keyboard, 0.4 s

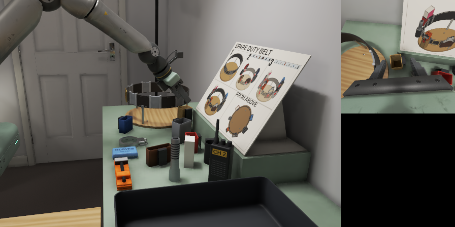R 53 289 1070, 56 78 28, 44 0 -90, 66. Camera 434, 1 32 95, 100 -2 0

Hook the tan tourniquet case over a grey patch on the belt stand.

> f1 w1
